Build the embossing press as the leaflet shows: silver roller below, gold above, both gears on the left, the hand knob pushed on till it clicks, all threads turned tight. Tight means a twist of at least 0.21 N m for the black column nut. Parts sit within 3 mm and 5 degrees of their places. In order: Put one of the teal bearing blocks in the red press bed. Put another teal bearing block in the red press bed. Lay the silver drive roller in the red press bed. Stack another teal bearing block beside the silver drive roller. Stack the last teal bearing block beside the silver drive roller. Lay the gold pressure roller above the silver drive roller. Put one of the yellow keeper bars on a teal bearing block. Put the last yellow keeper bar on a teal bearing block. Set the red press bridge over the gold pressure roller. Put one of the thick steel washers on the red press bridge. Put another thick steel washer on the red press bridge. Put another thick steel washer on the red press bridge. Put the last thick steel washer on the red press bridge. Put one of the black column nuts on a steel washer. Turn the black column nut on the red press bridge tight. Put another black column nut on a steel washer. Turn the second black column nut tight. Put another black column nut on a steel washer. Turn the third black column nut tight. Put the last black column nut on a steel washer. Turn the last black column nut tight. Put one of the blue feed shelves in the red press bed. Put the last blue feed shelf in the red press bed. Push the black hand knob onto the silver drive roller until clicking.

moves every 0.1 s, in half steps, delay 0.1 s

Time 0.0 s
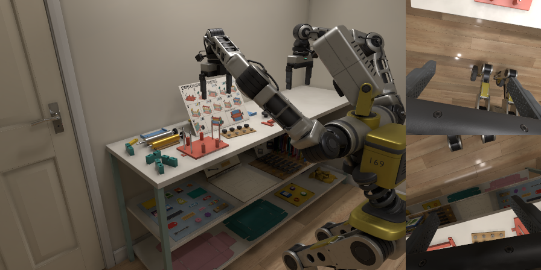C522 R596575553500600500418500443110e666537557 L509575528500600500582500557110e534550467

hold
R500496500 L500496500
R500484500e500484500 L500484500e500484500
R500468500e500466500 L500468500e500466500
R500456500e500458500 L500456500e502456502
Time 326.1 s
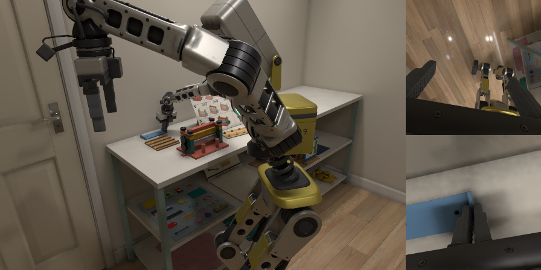C522 R435655647477594527575500566005e512583607 L447550392500600500490500599110e512525384

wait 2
R500482498500498500500
R503464492500490500500
R507452473500466502500
R512448455500442502500
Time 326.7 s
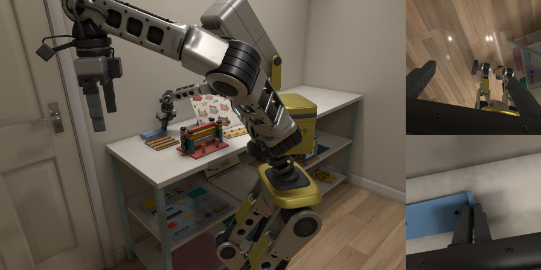C522 R435652647476594526574500567005e514582608 L446550392500600500490500599110e512525384

R512454451500428500500
R508462451500422500500
R506472452500422500500
R506476454500422500500
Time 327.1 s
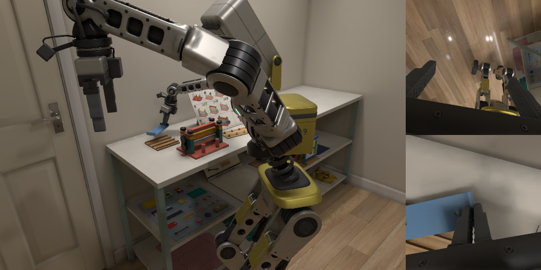C522 R438642638467593514538500593005e524577610 L447550392500600500490500599110e512525384

R508480455500420500500
R510484455500420500500
R512486455498422500500
R512486453498422500500
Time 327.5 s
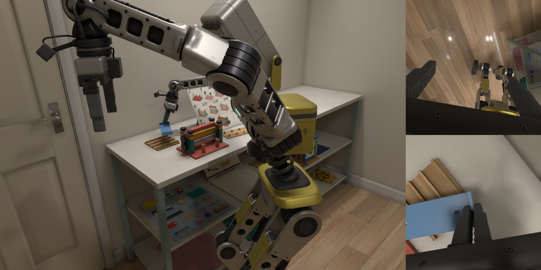C522 R440637626466593490471499596005e527575610 L447550392500600500490500599110e512525384

R516488452500420500500
R520490452502420500500
R524490451500422498500
R527492447500422498500
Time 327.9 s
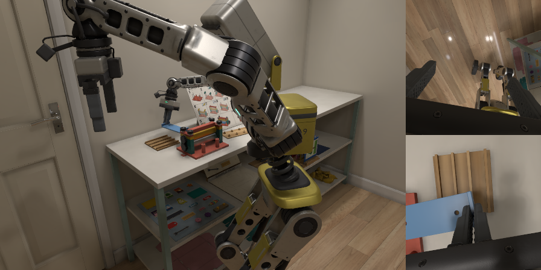C522 R443634617475593474426499568005e525576610 L446550392500600500490500599110e512525384

R531494445500422500500
R537498446500422500500
R541500443500422498500
R548504439500422498500
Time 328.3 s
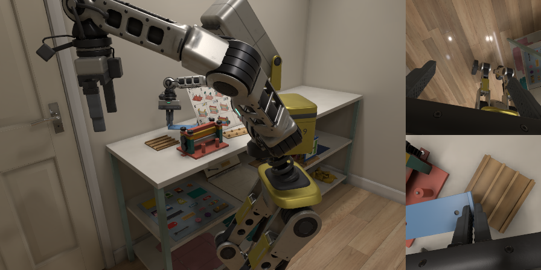C522 R449633606494594466401499514005e523577610 L446550392500600500490500599110e512525384

R556510436500422498500
R560516437500428498500
R553518448498444500500
R539516464498464500500
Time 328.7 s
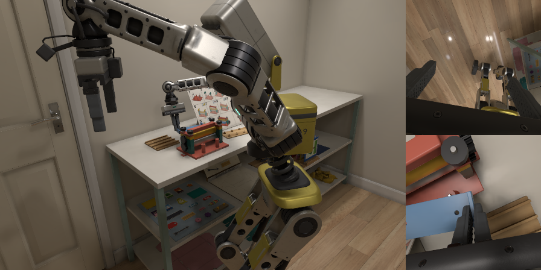C522 R461634592515594469410500456005e525576610 L447550392500600500490500599110e512525384

R520510482500482498500
R507502495
hold
hold
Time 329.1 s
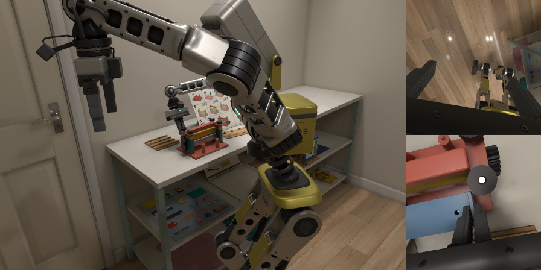C522 R468637585522594474423500436005e526575610 L446550392500600500490500599110e512525384

R498500500
R498504500
R500510500498502498500
R500512500
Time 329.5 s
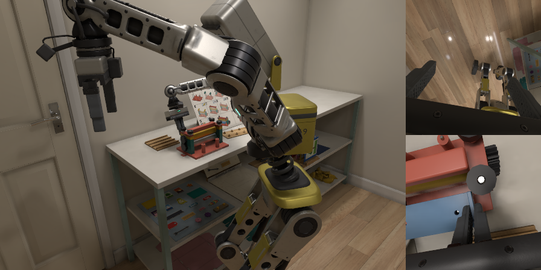C522 R468638585522594473423500436005e526575610 L446550392500600500490500599110e512525384

R500512500
R500510500
R500510500
hold
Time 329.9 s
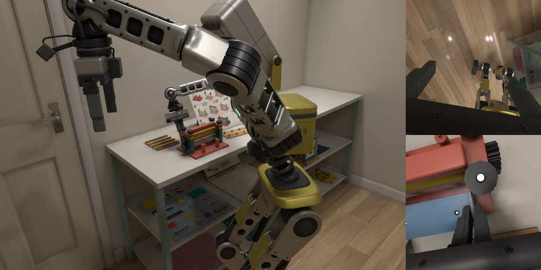C522 R468640585523593472423500437005e525576610 L447550392500600500490500599110e512525384

R500502500
hold
hold
R500500500500500500511
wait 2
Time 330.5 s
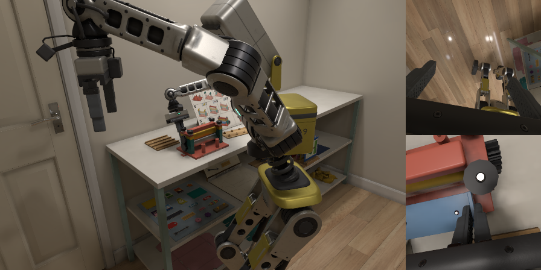C522 R468641585523593472423500437014e525576610 L447550392500600500490500599110e512525384

hold
R500496500
R500482500
R502468502500502500500
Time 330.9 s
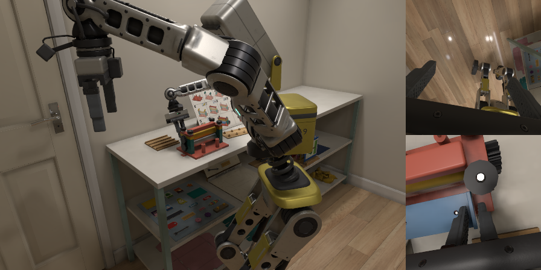C522 R468640585523593472423500437016e525576610 L446550392500600500490500599110e512525384

R505462505502512502500
R513460508506528503500
R525456513509548505500
R534456520511562505510
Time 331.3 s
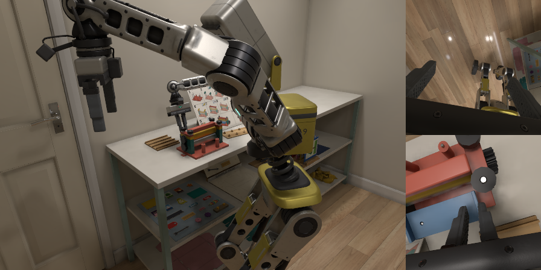C522 R470631587517595472414501449016e530573610 L446550392500600500490500599110e512525384

R539458523512568503500
R543462523512570501500e583466484
R547464524514570502500e583472478
R551466524514570500500
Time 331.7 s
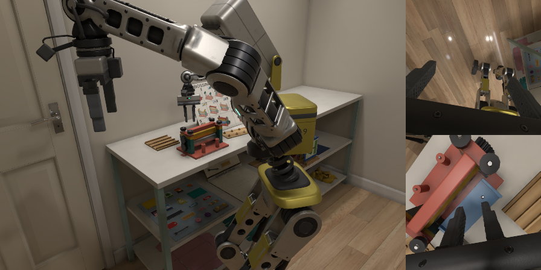C522 R479622592500597477400500499026e548564608 L446550392500600500490500599110e512525384

R553468525513570496500
R555470525513570494500
R560470523513570494500
R564468524511570491500
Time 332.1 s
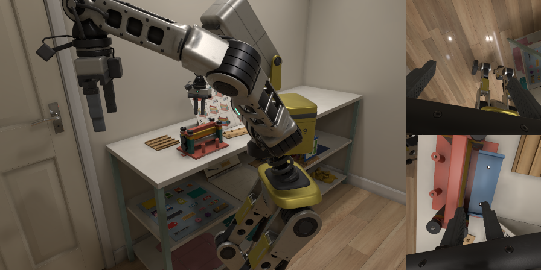C522 R489616597494599488411500545026e564557602 L446550392500600500490500599110e512525384

R564470524509568489500
R560472521509560491500e540490467
R548478516505546493500e532514482
R533486512503530494500e519518492
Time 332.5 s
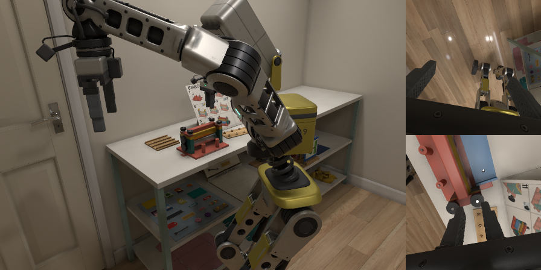C522 R503609602497600499444499583026e576551593 L446550392500600500490500599110e512525384

R515494506500514496500e506510499
R504498500500504498500
hold
hold
B499500501
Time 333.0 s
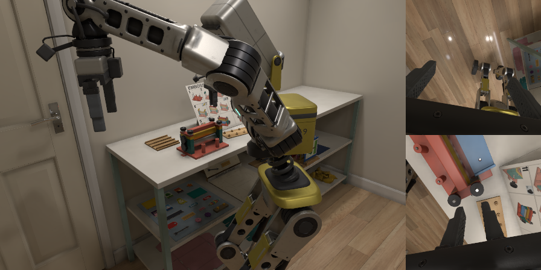C522 R507607604500600500457500590026e579554592 L447550392500600500490500599110e512525384

B495500506
B489500515
B482500524
R500500500 B476499533
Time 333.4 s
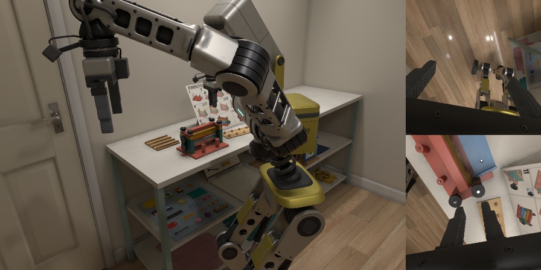C522 R507607602500600500454500589026e578554593 L452550389500600500487500599110e516525383

L502500498 B470499542
B464498549
L504498499 B458498556
R500500500 B454497563
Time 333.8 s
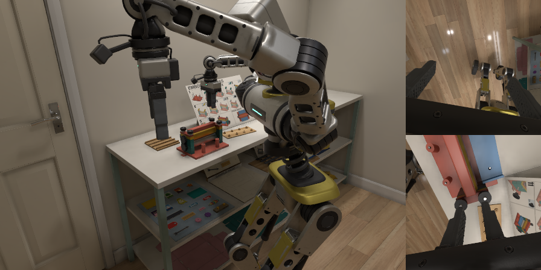C522 R505607597500600500442500582026e577554597 L480550378500600500474500596110e541525382

B450497568
L500500500 B447497572
B445496576
B443496578
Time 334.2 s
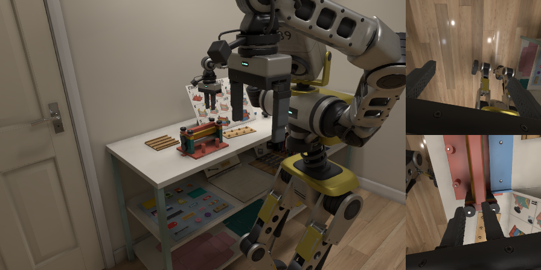C522 R503607589500600500426500567026e574554604 L527550370500600500454500589110e584525386

R500500500500498500500 B442496579
B442495580
B443495579
B444496577
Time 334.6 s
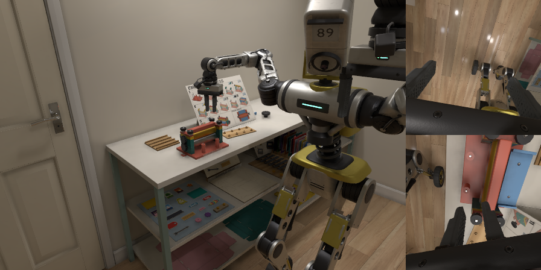C522 R504607579500600500411500546026e569554611 L580550373500600500433500575110e631525402

B446497574
B449497570
B453497564
B458497558
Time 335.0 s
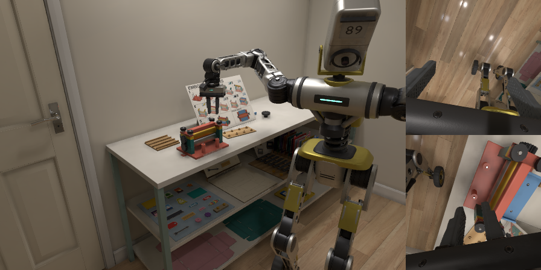C522 R507607571500600500403500525026e562554617 L627550386500600500418500558110e671525427

B462498552
B468499544
R500500502 L498500500 B474499536
B480500527
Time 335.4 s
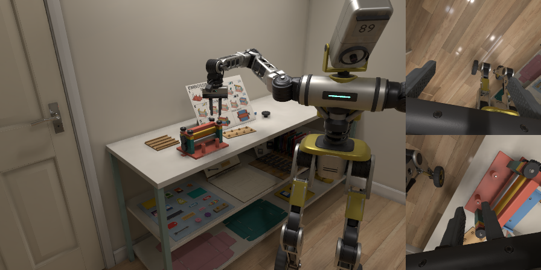C522 R509607566500600500401500511026e557554620 L656549402500600500411500545110e695525450

B486500519
R500500500500502500500 L498502498 B493500509
L496502498 B495500498
B487500484
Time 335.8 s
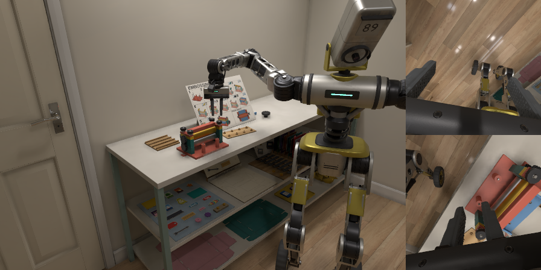C522 R510607565500600500400500506026e555554621 L665549408500600500409500540110e703525460

B474501469
R503500508 B460502455
L500496504 B450502443
B444503436
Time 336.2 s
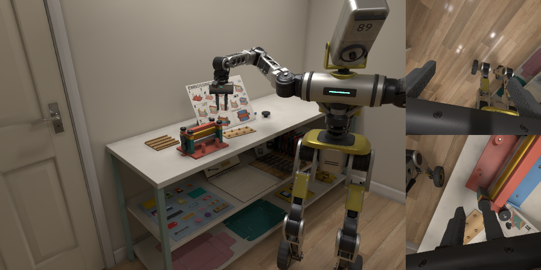C522 R519607591500600501402500518026e567554637 L655550417500600500414500550110e700525464

R500500502 B441504432
L502500500 B441504431
B444503434
B450503442
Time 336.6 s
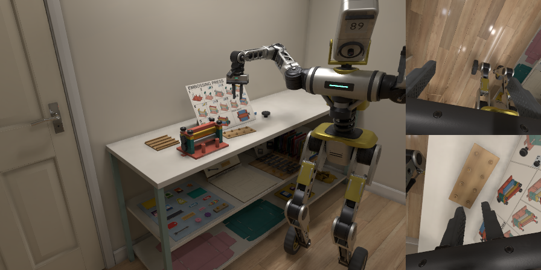C522 R545607637500600500407500538026e601554672 L641549439500600500426500567110e694525475

B459502452
B470501465
B483501480
R497500496 L498502498 B495501491
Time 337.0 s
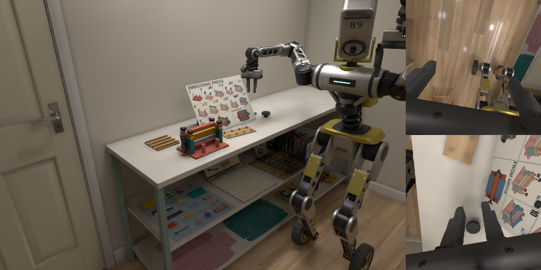C522 R566607664500600500413500550026e630554693 L635549455500600500436500576110e692525484

L500504496 B501500486
B501499471
B500500455
R501500504 L500496504 B500500443
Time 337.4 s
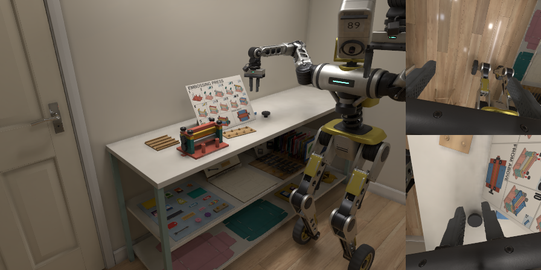C522 R571607670500600500417500555026e636554696 L626550457500600500441500581110e688525483

L498500500 B499500436
B499500435
B500500439
B500500449
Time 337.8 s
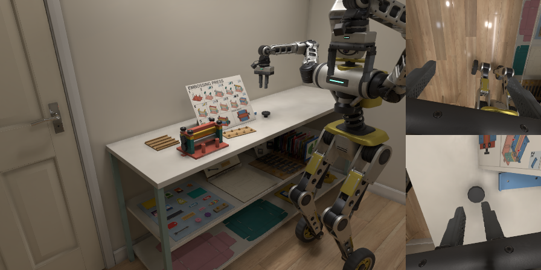C522 R589607688500600500429500570026e657554700 L601550469500600500457500590110e668525482

B500500462
L502500498 B500500479
hold
R498500498 L502500496
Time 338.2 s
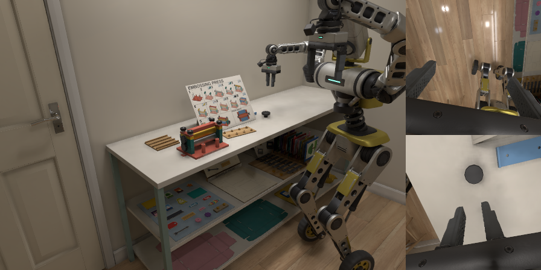C522 R599607696500600500436500577026e671554701 L590550476500600500467500594110e655525484

hold
hold
hold
R486498516
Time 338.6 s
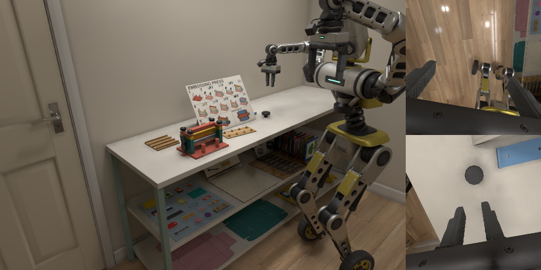C522 R598607695500600500436500577026e670554701 L591550475500600500466500594110e656525483

R469496537
R450494560500502500500
R434492579500504500500
R425496589500508500500
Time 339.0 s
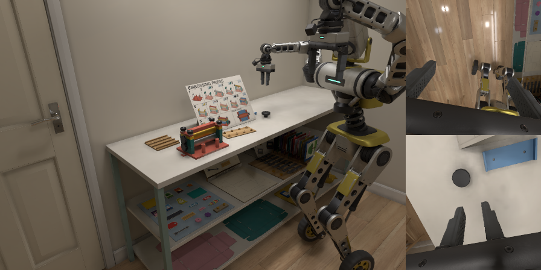C522 R590606705500600500437500578026e664553704 L591550475500600500466500594110e656525483

R418504593500510502500
R414518590502512502500
R415534582502510500500e404538514
R420560563502498500500
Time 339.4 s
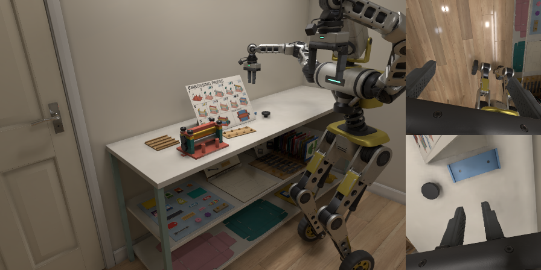C522 R572608725500600499443501582026e645556708 L591550475500600500466500594110e656525483

R426586543502488502500
R437600524502488502500
R448598510502492500500
R464578500
